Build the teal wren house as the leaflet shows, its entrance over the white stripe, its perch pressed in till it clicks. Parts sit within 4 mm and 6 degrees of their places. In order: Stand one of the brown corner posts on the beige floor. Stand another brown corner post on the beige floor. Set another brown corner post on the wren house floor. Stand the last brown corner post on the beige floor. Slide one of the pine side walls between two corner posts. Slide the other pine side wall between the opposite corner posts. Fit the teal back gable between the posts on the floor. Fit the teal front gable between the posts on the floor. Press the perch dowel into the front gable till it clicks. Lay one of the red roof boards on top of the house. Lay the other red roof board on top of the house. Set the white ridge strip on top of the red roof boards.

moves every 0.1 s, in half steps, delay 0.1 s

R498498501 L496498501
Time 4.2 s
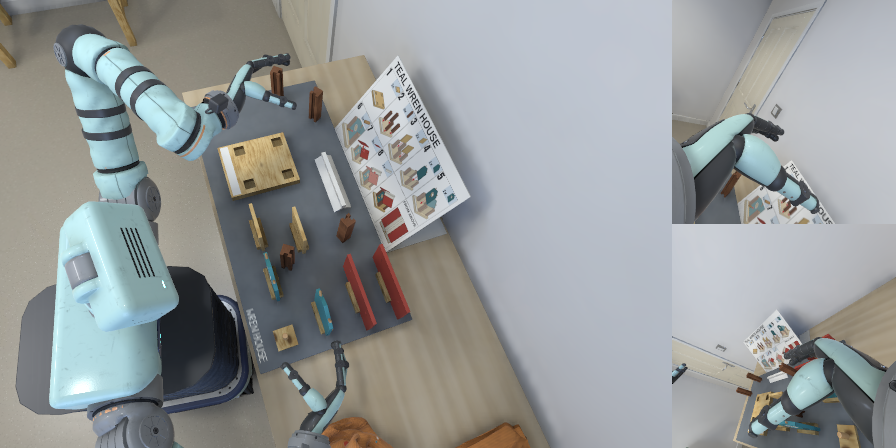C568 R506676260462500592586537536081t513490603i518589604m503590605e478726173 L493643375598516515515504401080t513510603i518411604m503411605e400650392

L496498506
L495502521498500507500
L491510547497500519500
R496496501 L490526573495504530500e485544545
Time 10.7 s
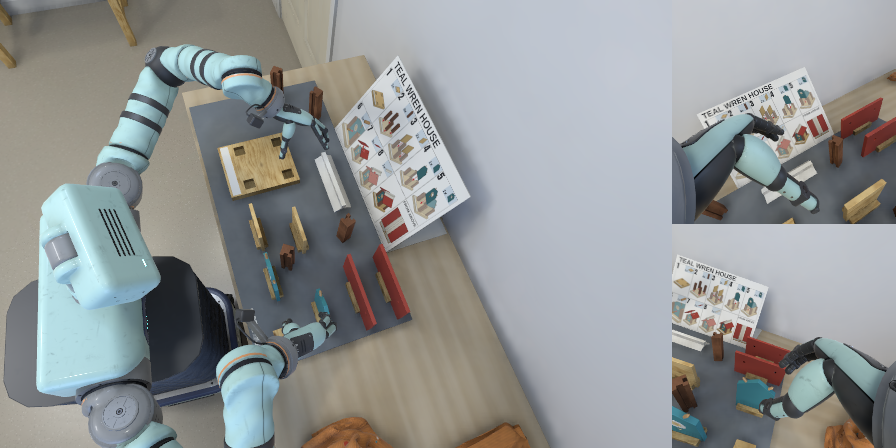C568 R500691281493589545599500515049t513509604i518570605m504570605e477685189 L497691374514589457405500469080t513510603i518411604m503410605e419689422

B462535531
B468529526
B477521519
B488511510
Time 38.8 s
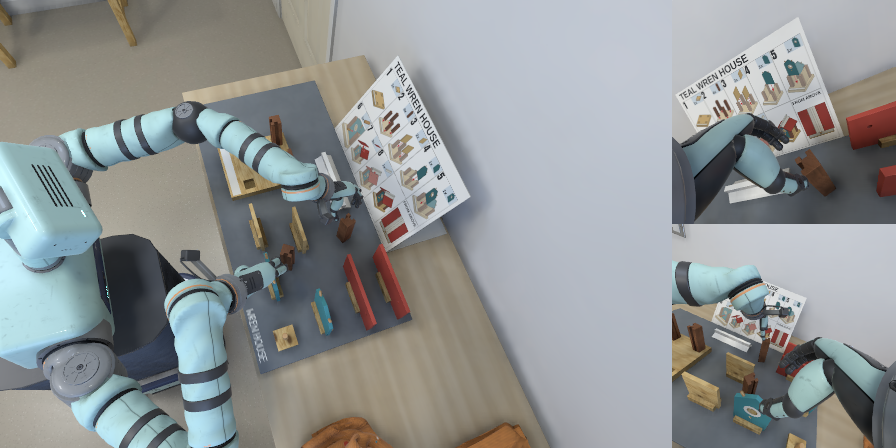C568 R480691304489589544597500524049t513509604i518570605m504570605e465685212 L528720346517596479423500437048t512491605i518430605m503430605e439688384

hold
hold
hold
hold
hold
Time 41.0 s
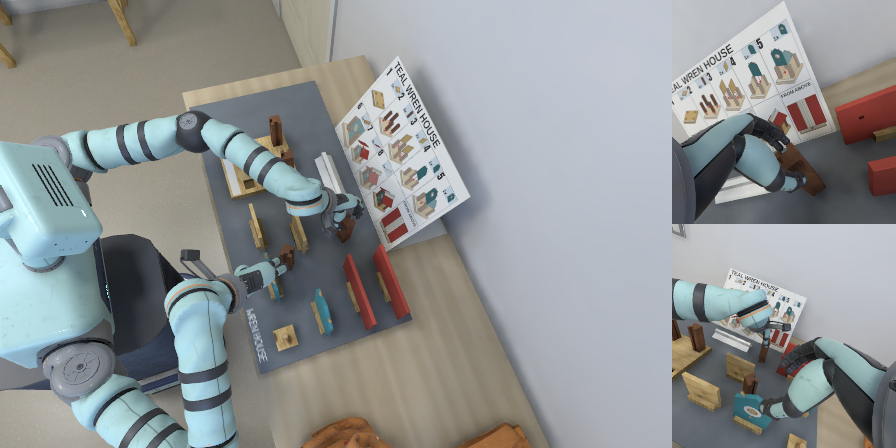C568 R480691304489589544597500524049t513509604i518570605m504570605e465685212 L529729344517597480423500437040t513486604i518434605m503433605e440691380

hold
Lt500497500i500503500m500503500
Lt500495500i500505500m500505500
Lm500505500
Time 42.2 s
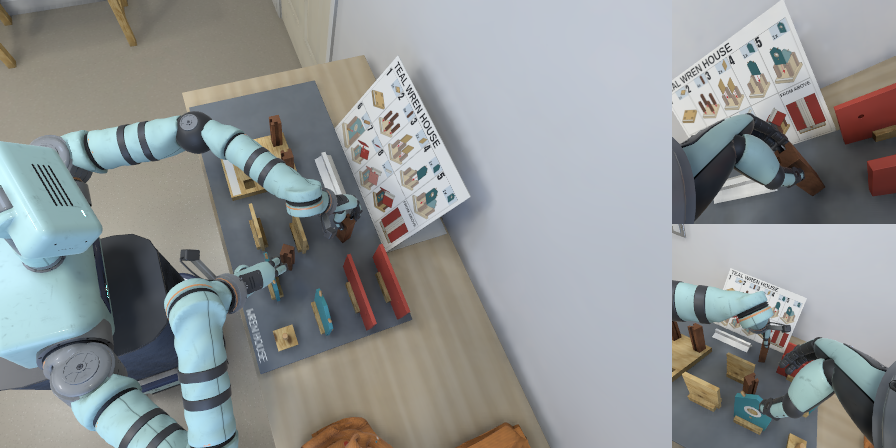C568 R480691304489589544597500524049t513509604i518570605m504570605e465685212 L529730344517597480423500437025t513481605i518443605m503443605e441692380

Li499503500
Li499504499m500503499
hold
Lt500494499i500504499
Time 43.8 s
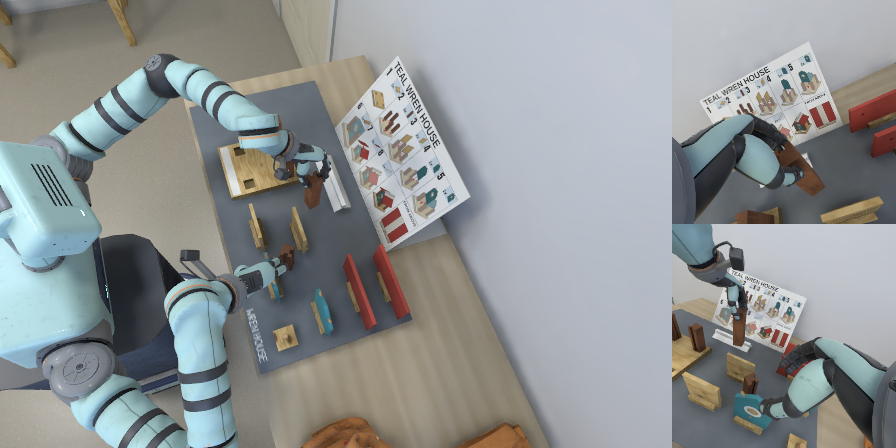C568 R480691304489589544597500524049t513509604i518570605m504570605e465685212 L505700358512595471414495450024t513480604i518443605m503443605e426677405

L412494554495512504500
L413510552493512505500
L417524550493512505500
L420536549495514504500
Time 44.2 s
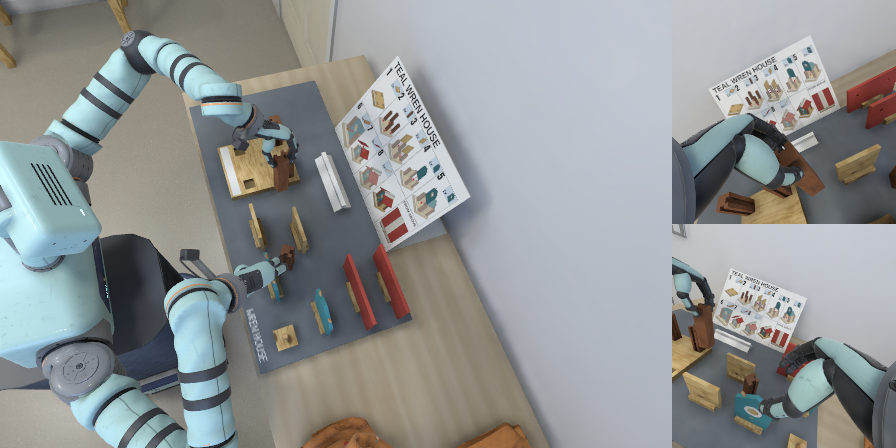C568 R480691304489589544597500524049t513509604i518570605m504570605e465685212 L486700369508594466410492458024t513480604i518443605m503443605e411678421

L425546545495514504500
L431552542495512504500
L439554537495510504500
L455552527494508502500
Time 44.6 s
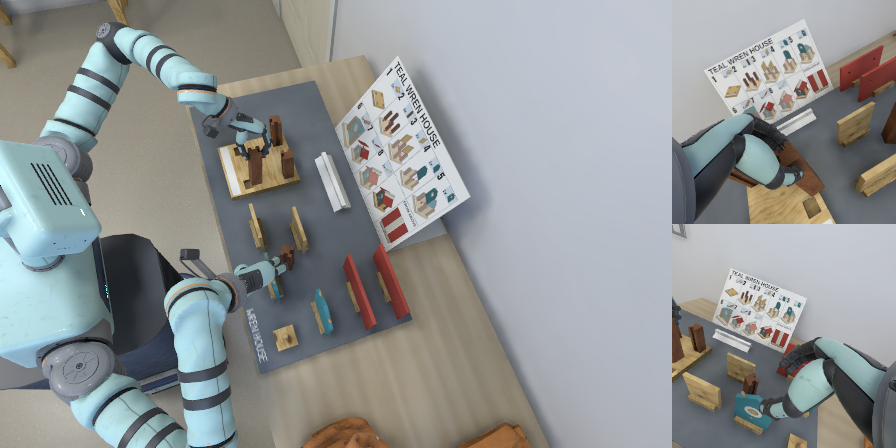C568 R480691304489589544597500524049t513509604i518570605m504570605e465685212 L472710378504593463407490466024t513480604i518443605m503443605e393685433

L470546516
L486538508499502503500
L496528501
L497514499
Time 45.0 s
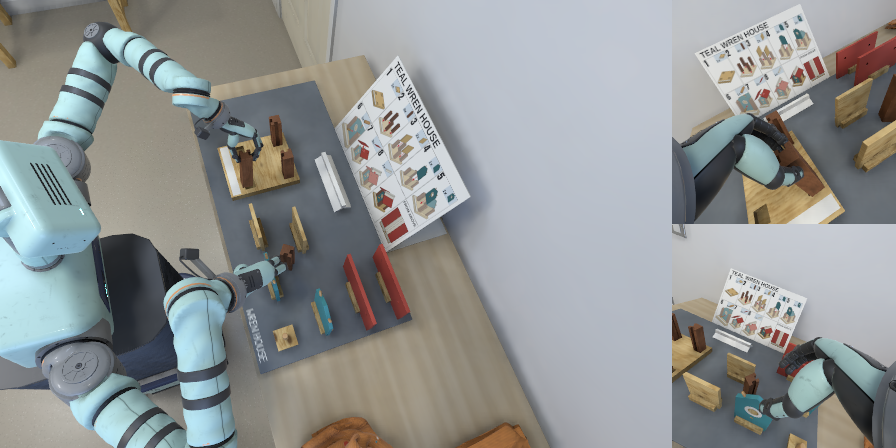C568 R480691304489589544597500524049t513509604i518570605m504570605e465685212 L465721382501592460406488470024t513480604i518443605m503443605e383689437

L497502499
hold
hold
hold
hold
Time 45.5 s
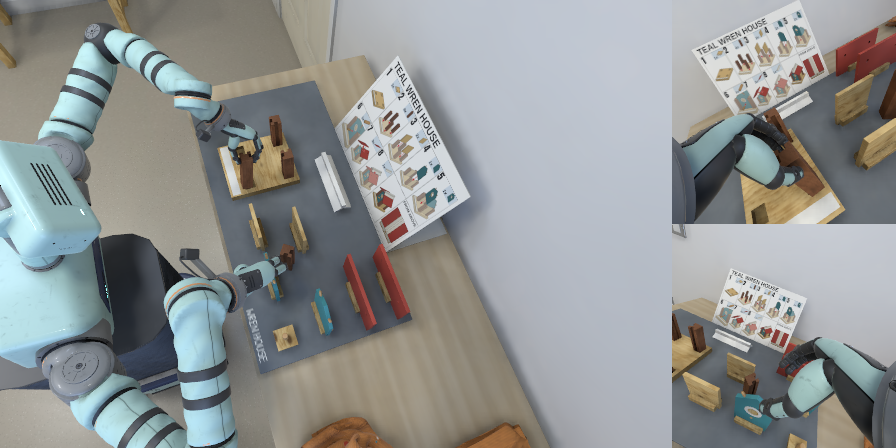C568 R480691304489589544597500524049t513509604i518570605m504570605e465685212 L465723382501592461406488470024t513480604i518443605m503443605e383690437

Lt499493499
hold
hold
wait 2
L499496496
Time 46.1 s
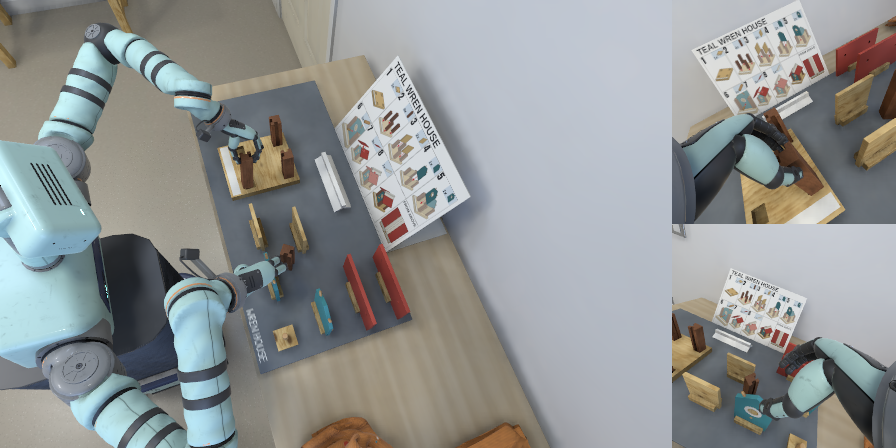C568 R480691304489589544597500524049t513509604i518570605m504570605e465685212 L465723382501592461406488470024t512480604i518443605m503443605e383690437

hold
L499498498
hold
hold
L500498500
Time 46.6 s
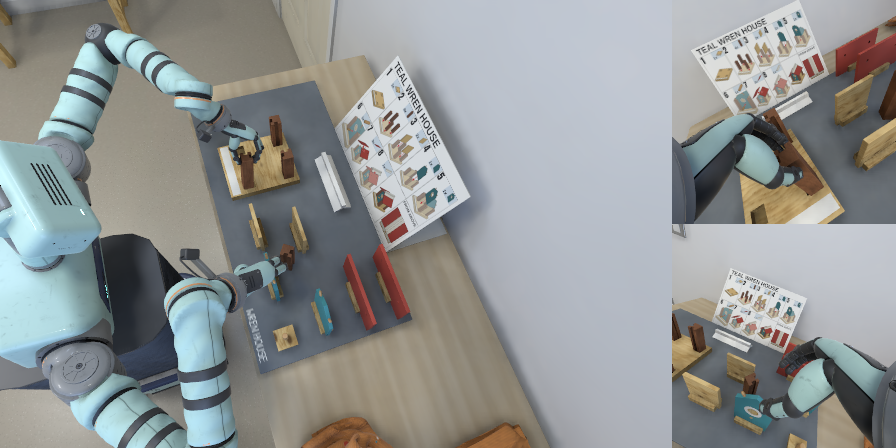C568 R480691304489589544597500524049t513509604i518570605m504570605e465685212 L466723382501592461406488470024t512480604i518443605m503443605e384690437

L500500500500498500500
L500500500
L498500501
L500502504
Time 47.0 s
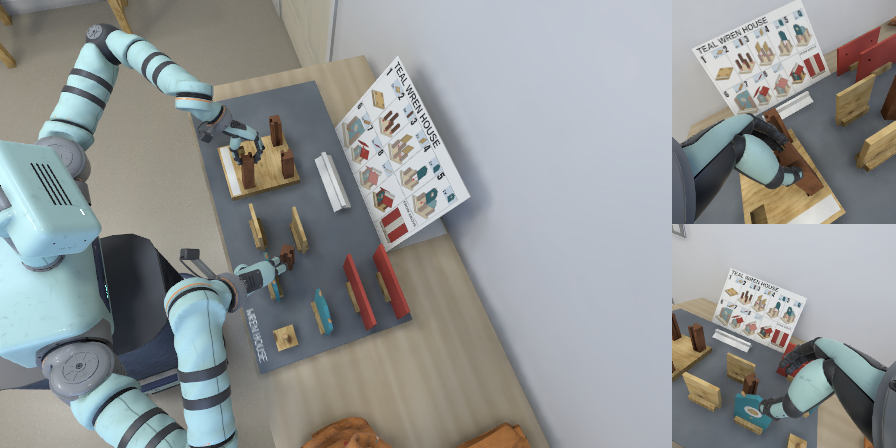C568 R480691304489589544597500524049t513509604i518570605m504570605e465685212 L466723382501592461406488469024t512480604i518443605m503443605e384690437

L503504507
L504504509
L500504506502500499500
L496502495509498496500t501493498
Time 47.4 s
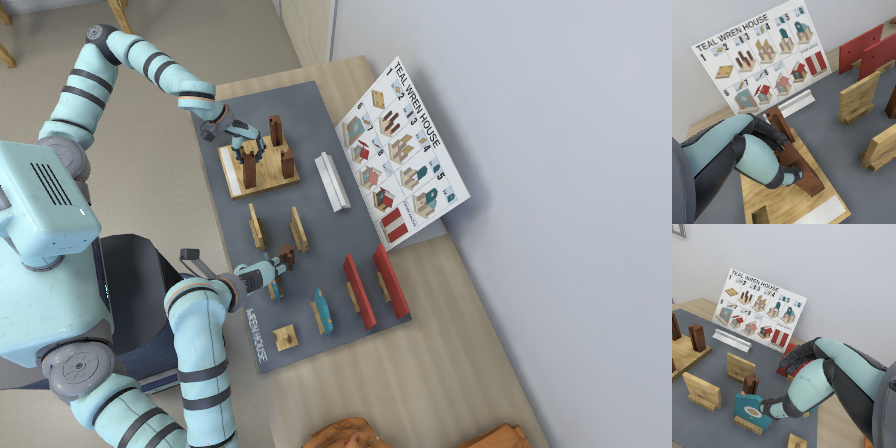C568 R480691304489589544597500524049t513509604i518570605m504570605e465685212 L467725384501592460406488469024t512480604i518443605m503443605e384691437

L490500480518498491500
L485500474522500489500
L486502475518500491500
L492500486510498494500
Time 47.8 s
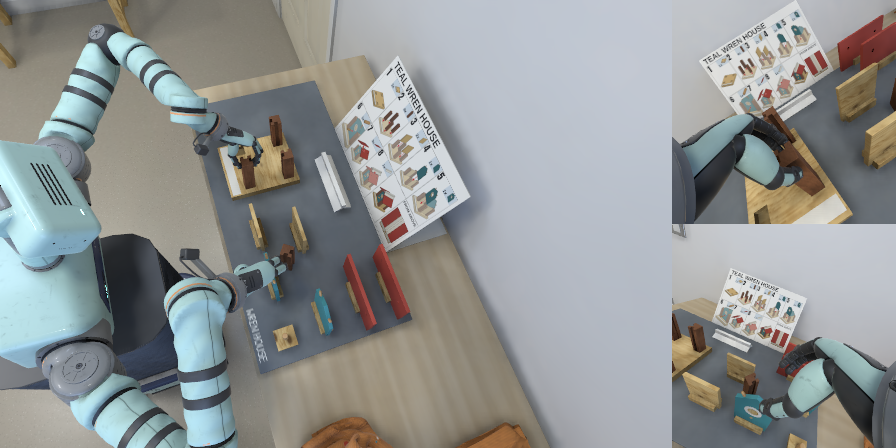C568 R480691304489589544597500524049t513509604i518570605m504570605e465685212 L465726380507596473406497467024t512480604i518443605m503443605e385690437

L496498495
hold
hold
hold
L496504501
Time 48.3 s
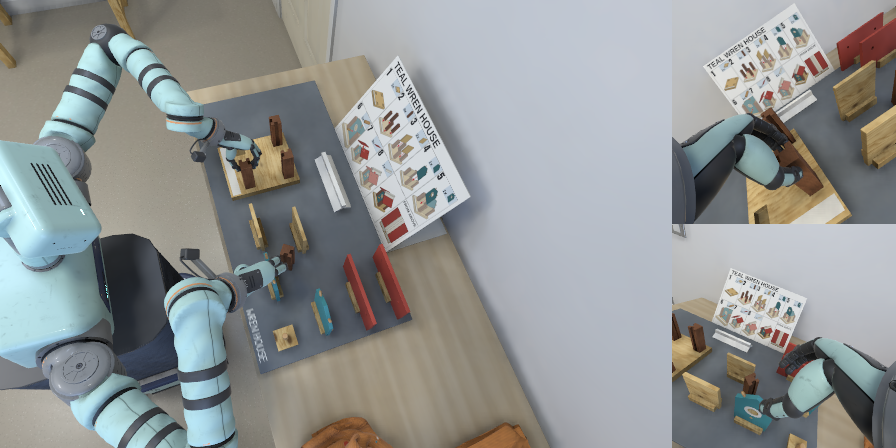C568 R480691304489589544597500524049t513509604i518570605m504570605e465685212 L465726379509597476406500466024t512480604i518443605m503443605e387689436

L496510501499502498500
L496506500
hold
hold
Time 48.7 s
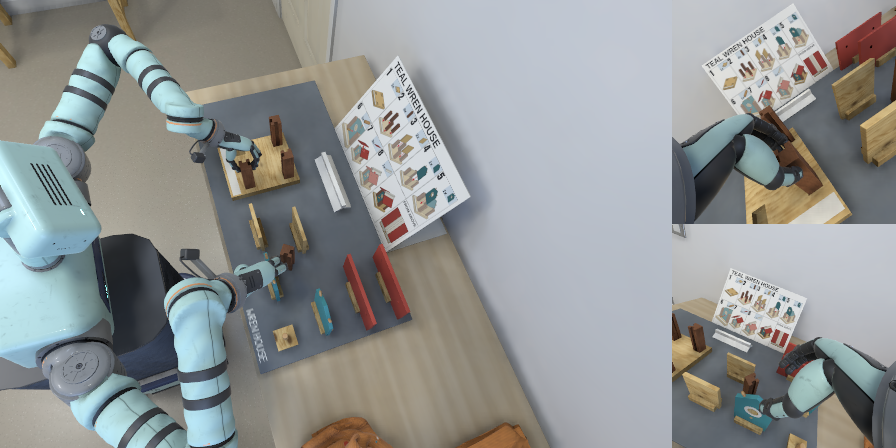C568 R480691304489589544597500524049t513509604i518570605m504570605e465685212 L464728380509596475406501467024t512480604i518443605m503443605e386690437

hold
Lt501497500i500502500m500501500
Lt500501500i500501500m500501500
Li500499500m500499500
Lt500501500i500498500m500498500
Lt500502500i500497500m500497500
Lt500503500i500497500m500497500
Lt500503500i500496500m500495500
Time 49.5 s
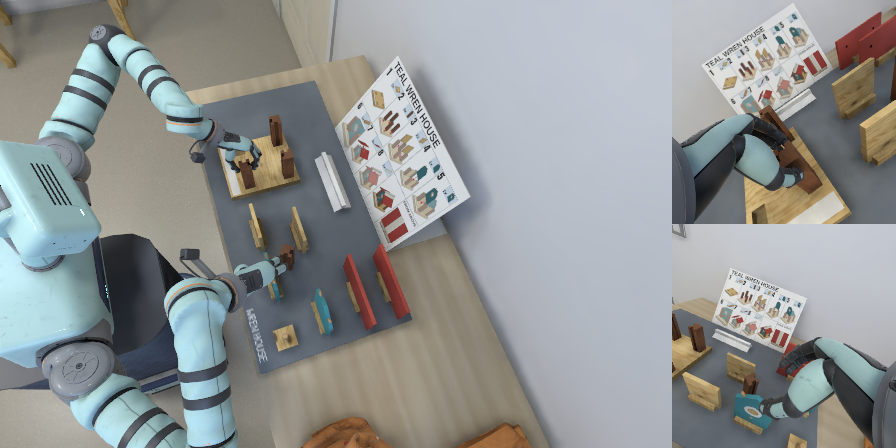C568 R480691304489589544597500524049t513509604i518570605m504570605e465685212 L464728380509596475406501467028t512482604i518441605m503441605e386690437

hold
Lt500502500
Li500499500
Li500499500
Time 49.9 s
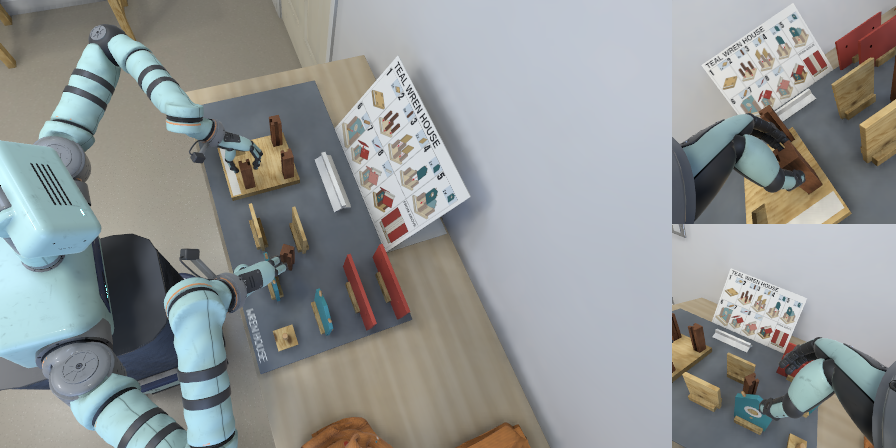C568 R480691304489589544597500524049t513509604i518570605m504570605e465685212 L464728380509596475406501467036t512485604i518437605m503436605e386690437

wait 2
R508500488500504500500 L497480503t501502500i500498500m500499500
R523502476500510500500 L498462505t501503500i500497500m500497500
R535504464500514500500 L507454484500508500500t500504500i500496500m500497500
R544508454500518500500 L522454457500516500500t500502500i500498500
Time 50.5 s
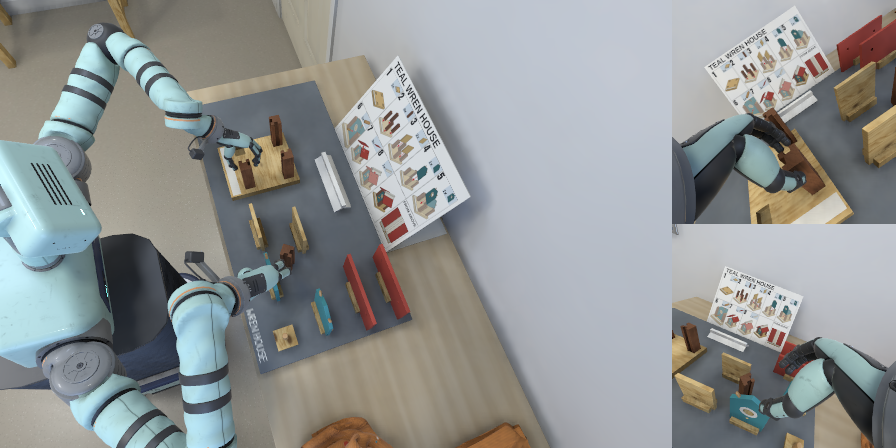C568 R483691302491589544598500521049t513509604i518570605m504570605e463685210 L464724380509596475406500467039t513487604i518435605m503435605e385689437

R546508454500518500500 L536466432500522500500t500503500i500497500m500497500
R543506457500516500500 L544480416500528500500
R532504468500514500500 L546488409500530500500
R518502480499510498500 L544492410499528498500
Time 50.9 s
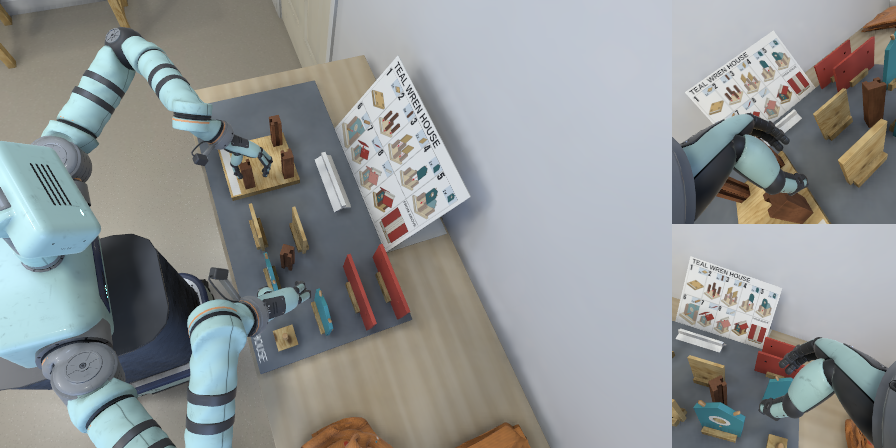C568 R493693292496589545600501508049t513509604i518570605m504570605e458686204 L472717367504597474401500483046t513490604i518431605m503431605e399688431

R506500489 L544496410499528498500
L544496410499530498500
L544498410499530498500
L544504411499528498500
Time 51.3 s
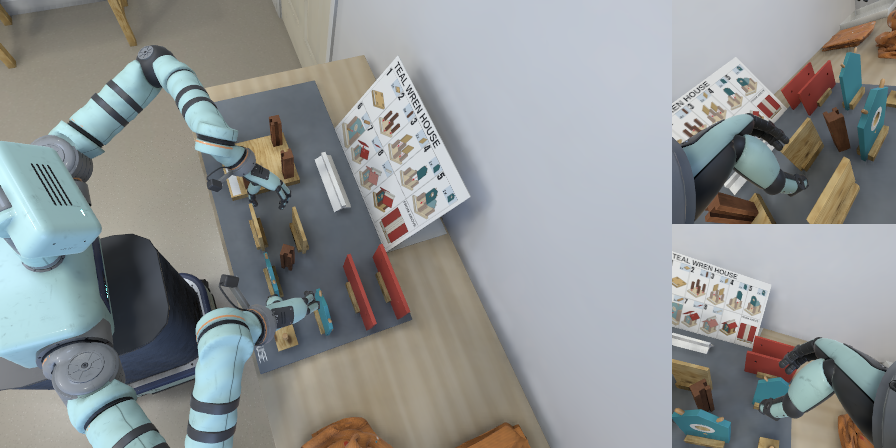C568 R496694289498589545600500504049t513509604i518570605m504570605e457686202 L482717347498597474400499506047t513490604i518431605m503431605e417688420

L539510420499526498500
L533516435499522498500
L521518455499516498500
L511516474499510496500
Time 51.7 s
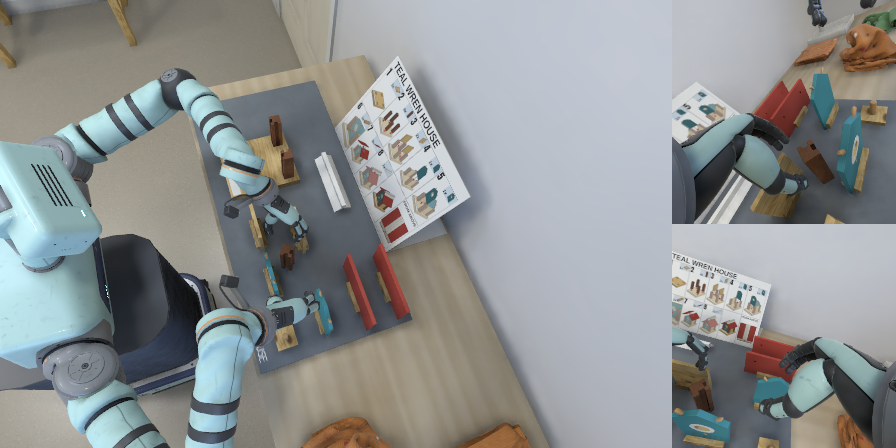C568 R496694289498589545600500504049t513509604i518570605m504570605e457686202 L491719329492597476403499525047t513491604i518431605m503431605e429690406

L503510490
hold
hold
L498496501500500500500
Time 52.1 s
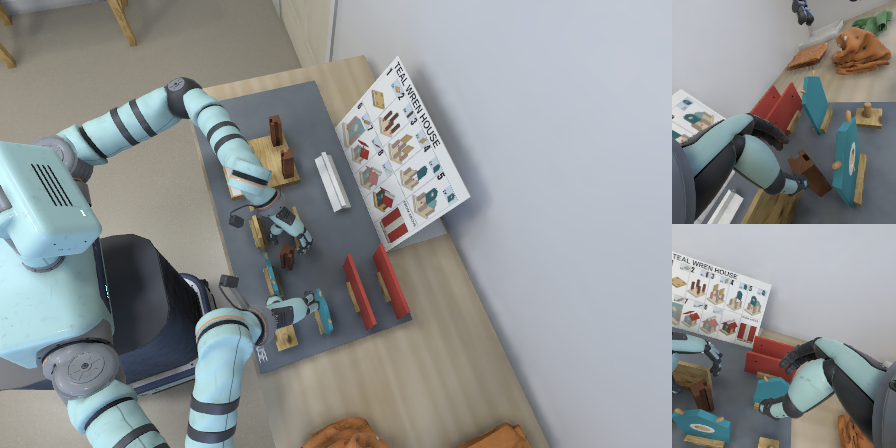C568 R496694289498589545600500504049t513509604i518570605m504570605e457686202 L493722325492597475405500530047t513491604i518431605m503431605e431693403

hold
hold
hold
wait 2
R497496503 L497498503
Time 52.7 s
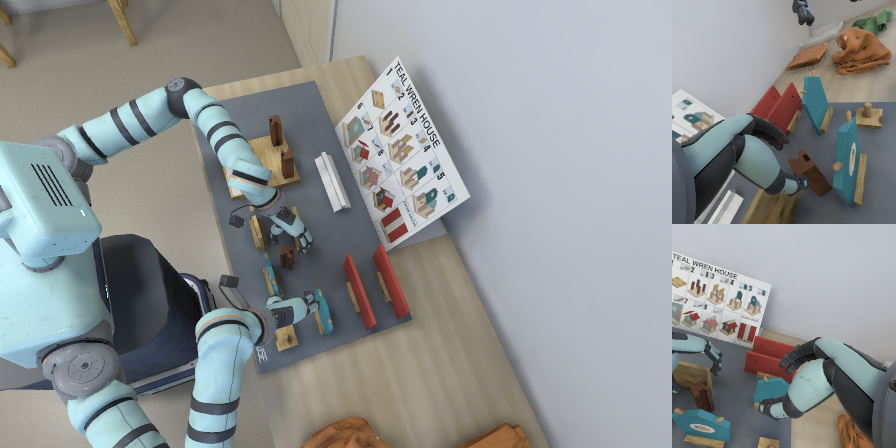C568 R496694289498589545600500504049t513509604i518570605m504570605e457686202 L493722325492597476405500530047t513491604i518431605m503431605e431692403

R496496506
L497496503
R496496501
L496496501
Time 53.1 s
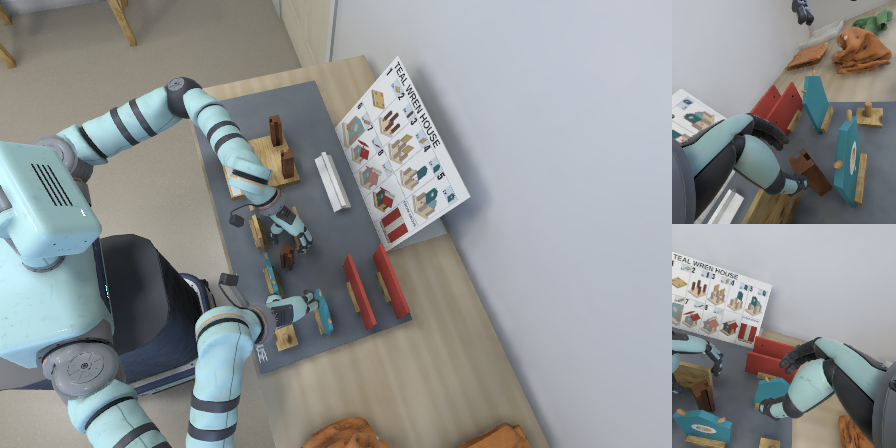C568 R496694290498589545600500504049t513509604i518570605m504570605e457686203 L493722326492597476405500530047t513491604i518431605m503431605e431693403

hold
L496502500
L495514498
L495522493t500496500i500502500m500501500
L495524493499498498500t500492500i500504500m500503500
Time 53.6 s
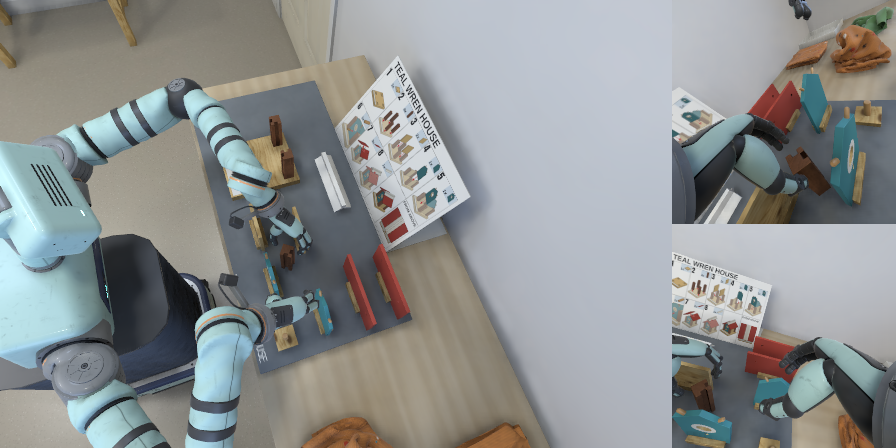C568 R496694290498589545600500504049t513509604i518570605m504570605e457686203 L493724325492597476405500530047t513490604i518431605m503431605e431693403

L493524494t500498500i500501500m500501500
L494518496t500495500i500503500m500502500
L497510497t500502500i500501500
hold
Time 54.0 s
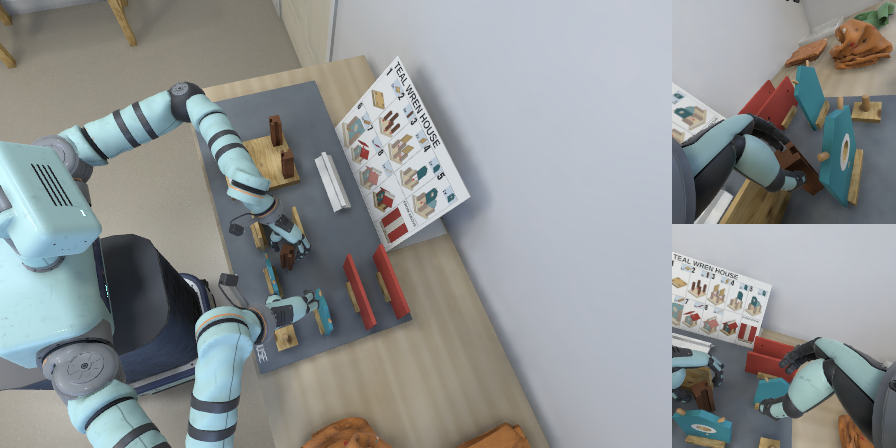C568 R496694290498589545600500504049t513509604i518570605m504570605e457686203 L492729324493597475404500529039t513485604i518434605m503433605e432696403

hold
Lt500498500i500503500m500503500
Lt500495500i500505500m500505500
Li500505500m500505500
Lt500496500i500505500m500506500
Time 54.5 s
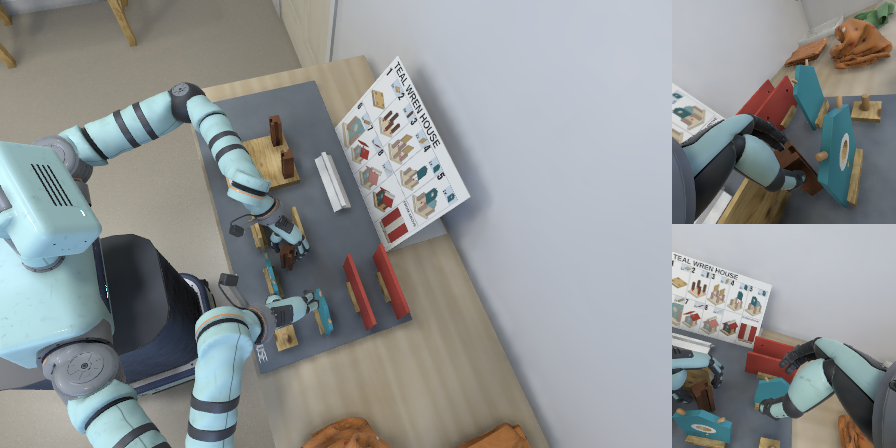C568 R496694290498589545600500504049t513509604i518570605m504570605e457686203 L492730324493597475404500529034t513484604i518438605m503437605e432697403

Lt500496500i500505500m500505500
Li500505500m500506500
Lt500496500i500505500m500506500
Lt500499500i500501500m500501500
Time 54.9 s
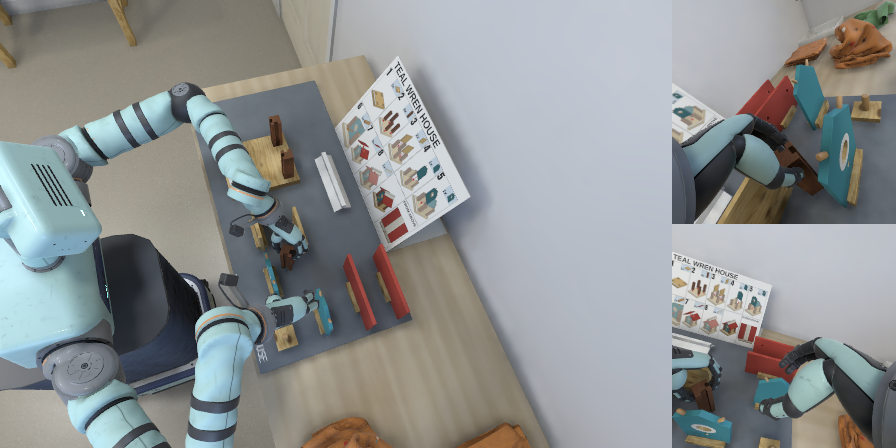C568 R496694290498589545600500504049t513509604i518570605m504570605e457686203 L492730324493597475404500529026t513481604i518443606m503443606e432697403

Lt500495499i500502499m500501499
Lt501492499i500503499
Lm500502499
Li500505499m500504499
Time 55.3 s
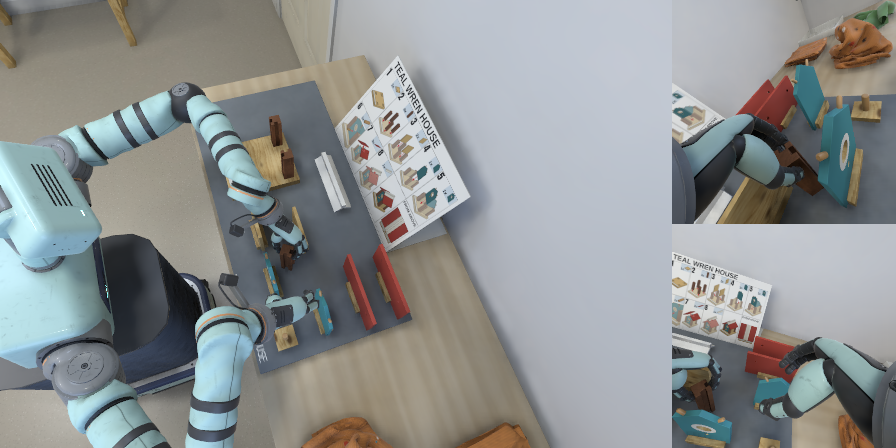C568 R496694290498589545600500504049t513509604i518570605m504570605e457686203 L492730324493597475404500529024t513480605i518443605m503443605e432697403

hold
Lt500493498
hold
L496494501
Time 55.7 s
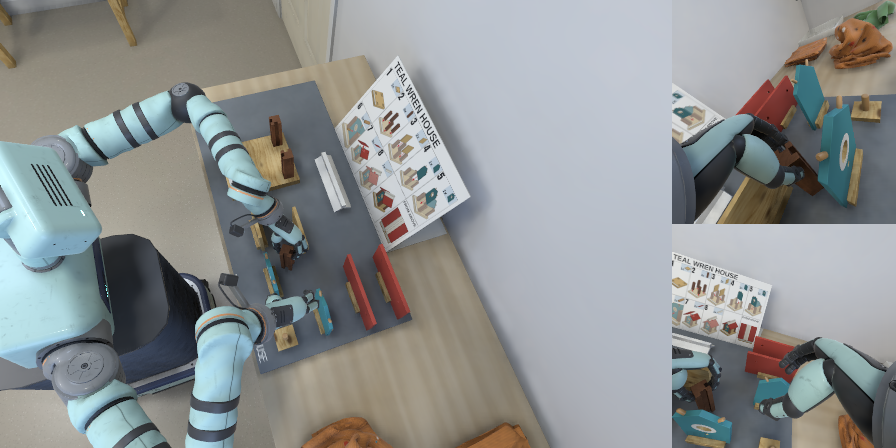C568 R496694290498589545600500504049t513509604i518570605m504570605e457686203 L492730324493597475404500529024t513480605i518444605m503444605e432697403

L496478501e501500497
L494458507498500501500
L486442525498494501500
L479430545499488503500
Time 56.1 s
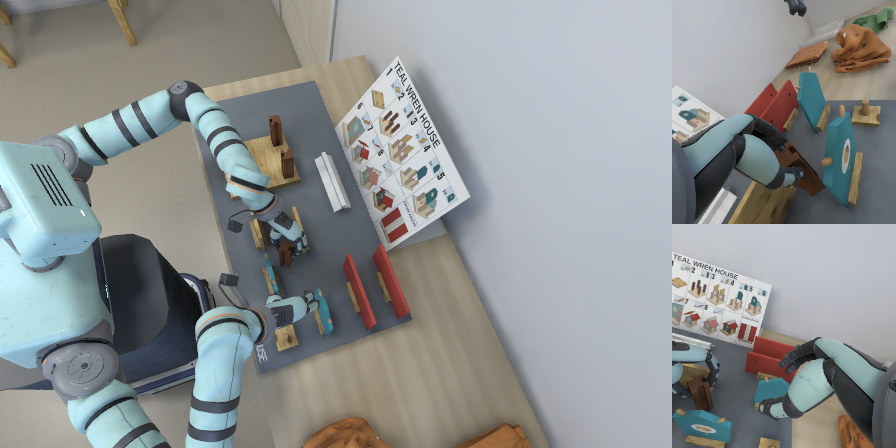C568 R496694290498589545600500504049t513509604i518570605m504570605e457686203 L492724325493596475404500528024t513480604i518444605m503444605e432695403

L473424558497486503500
L471420563497486503500
L471420567497486503500
L470424570497484503500
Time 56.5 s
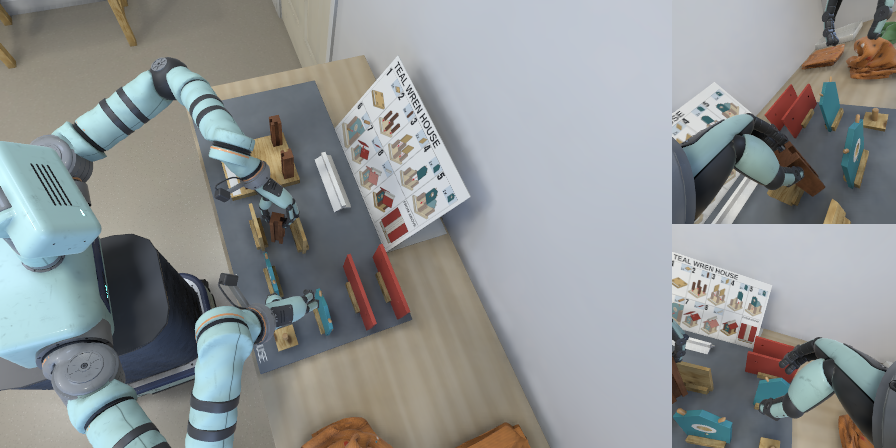C568 R496694290498589545600500504049t513509604i518570605m504570605e457686203 L486708337494596472402499518024t513480604i518444605m503444605e424686411

L466432576498484505500
L464444583498484505500
L461460591497484503500
L458476596497484503500
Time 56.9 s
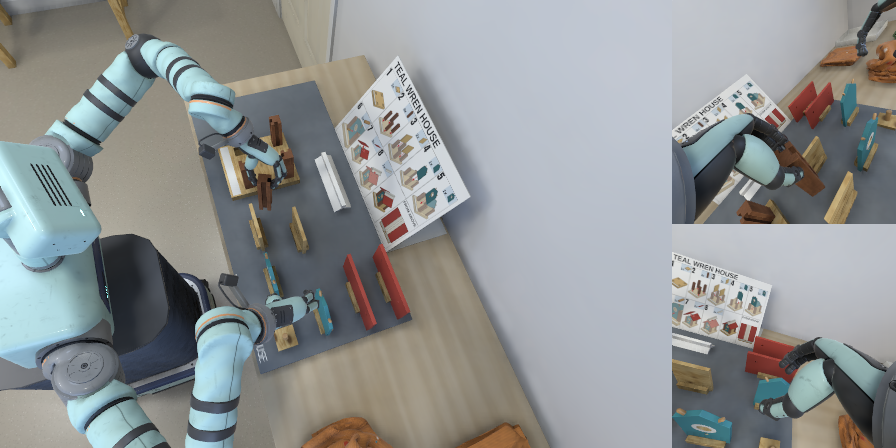C568 R496694290498589545600500504049t513509604i518570605m504570605e457686203 L479694354495595469400497505024t513480604i518444605m503444605e413679420

L457486599498484505500
L457494599498486505500
L457498599498486505500
L457502599498484505500
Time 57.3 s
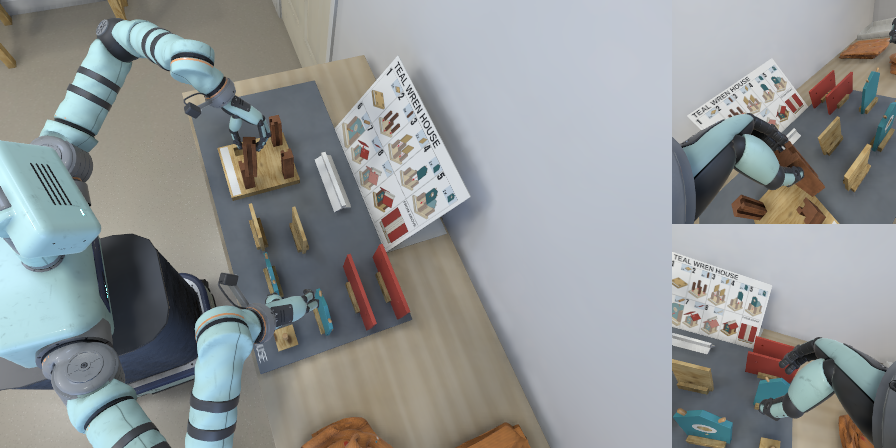C568 R496694290498589545600500504049t513509604i518570605m504570605e457686203 L471692373497594466400495495024t513480604i518444605m503444605e396680430

L458508596497484503500
L459520592497484503500
L463542581498482505500
L470562570498482505500
